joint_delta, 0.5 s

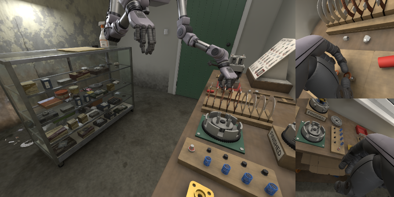R joints -6 14 126 10 -83 8, 431 -315 1087, 0 0 -100, 100 0 0, 24, tips 15 27 124, 22 66 126, 5 66 125, -11 41 66, -27 38 60. L joints 15 -3 59 14 -38 -28, 542 204 836, 2 -1 -100, -95 32 -2, 3, tips 16 -32 108, 22 -55 110, 5 -44 66, -12 -41 58, -27 -39 54. Torso joints 662. Base. Camera 878 -605 1143, -74 49 -46, 55 83 1

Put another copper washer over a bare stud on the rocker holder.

R500499500500500500501t500499500i500500500m500501499r500500500l500500499 L455503636418430641497t501497499i500504498m500500500r500500501l500500500
